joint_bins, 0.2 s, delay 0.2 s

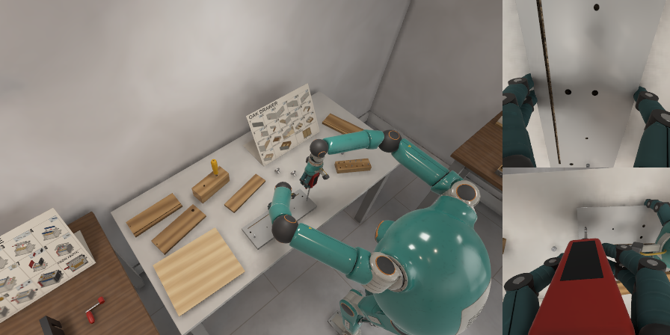R joints 118 25 -76 67 98 -92 -23, 532 58 192, 1 0 -100, -1 100 0, 35, tips 0 -27 145, 12 24 145, -12 25 146. L joints 113 57 -112 88 105 -58 46, 543 218 19, -1 0 -100, -100 2 1, 119, tips 0 68 146, 12 -68 147, -12 -68 147. Torso joints 429. Base. Camera 28 759 1403, 48 -35 -80, -61 -80 -2

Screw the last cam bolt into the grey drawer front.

127 128 128 128 127 129 128 41 128 128 128 128 128 128 128 128 128 128 128 128 128 128 128 128 211 128 128 128 128 128 128 128 128 128 128 128 128 128
